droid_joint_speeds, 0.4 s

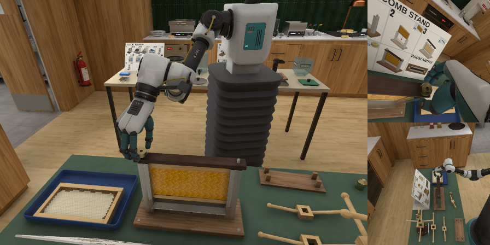R joints 35 30 88 9 -91 27, 551 -474 250, -1 -1 -100, 82 -57 0, 39, tips 15 20 124, 24 74 125, 6 74 125, -10 41 61, -22 40 55. Torso joints 414. Base. Camera 1013 -395 599, -86 7 -50, 9 100 -2

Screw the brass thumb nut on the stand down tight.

[0.13, 0.44, -0.32, 1.59, 0.16, -1.86, 0.63, 0.000, 0.011, 0.001, 0.000, -0.004, 0.000, 0.000, -0.005, 0.001, 0.000, -0.001, 0.007, 0.000, -0.001, 0.007, 0.000, 0.000, 0.000, 0.000]
